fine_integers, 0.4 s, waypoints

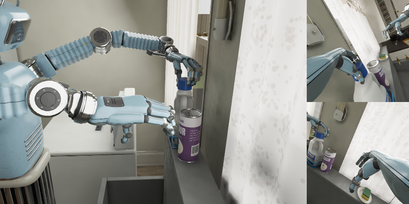R 484 -279 244, 18 31 -93, 95 18 24, 86, tips 17 38 127, 25 141 127, 6 141 128, -11 141 122, -28 144 106. L 651 115 255, -3 -37 -93, -46 83 -31, 54, tips 16 -56 128, 25 -127 128, 6 -128 127, -11 -121 122, -28 -124 106. Camera 468 -804 518, 6 93 -35, 100 -7 1
48369,-27921,24444,-19021,-23667,-5589,8605,1667,3804,12728,2462,14053,12720,650,14065,12762,-1112,14073,12223,-2799,14409,10632,65138,11468,25451,6990,-28930,5382,5432,1594,-5627,12842,2500,-12664,12757,612,-12753,12725,-1086,-12148,12221,-2753,-12410,10625

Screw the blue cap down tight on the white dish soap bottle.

48383,-27977,24428,-19021,-23662,-5593,8707,1658,3808,12725,2463,14056,12714,649,14046,12762,-1107,14061,12216,-2797,14408,10636,65150,11313,25454,7000,-28920,5332,6121,1579,-5197,12841,2515,-13080,12762,609,-13166,12744,-1086,-12553,12220,-2753,-12816,10626
